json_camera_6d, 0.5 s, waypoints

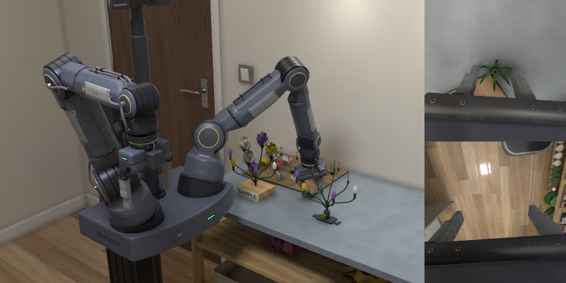R -147 120 1255, 4 93 36, 67 -29 68, 110. L 379 195 2091, 12 90 42, -97 20 -16, 53. Base. Camera 973, -4 -93 -36
{"right": {"position": [-0.147, 0.120, 1.255], "rotation": [-0.742, -0.214, 0.635, 0.669, -0.295, 0.683], "gripper": 0.110}, "left": {"position": [0.379, 0.195, 2.091], "rotation": [0.225, 0.391, -0.893, -0.968, 0.198, -0.157], "gripper": 0.053}, "base": [0.000, 0.000, 0.000]}

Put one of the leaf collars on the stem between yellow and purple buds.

{"right": {"position": [-0.147, 0.119, 1.255], "rotation": [-0.742, -0.213, 0.635, 0.669, -0.295, 0.683], "gripper": 0.110}, "left": {"position": [0.379, 0.195, 2.090], "rotation": [0.224, 0.391, -0.893, -0.968, 0.198, -0.157], "gripper": 0.047}, "base": [0.000, 0.000, 0.000]}
